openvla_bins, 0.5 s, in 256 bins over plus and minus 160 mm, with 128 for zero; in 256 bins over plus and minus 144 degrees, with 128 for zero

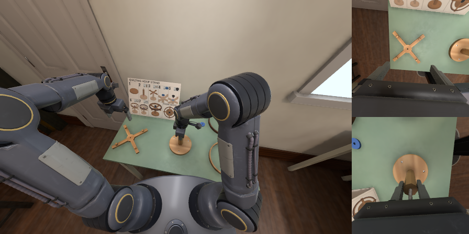R 32 113 717, 0 62 79, -23 77 -60, 34. L -307 -1 639, 0 62 79, 98 14 -11, 110. Base. Camera 764, 0 -62 -79

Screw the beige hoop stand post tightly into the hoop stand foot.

127 128 128 128 144 149 104 128 128 128 128 128 128 255 128 128 128
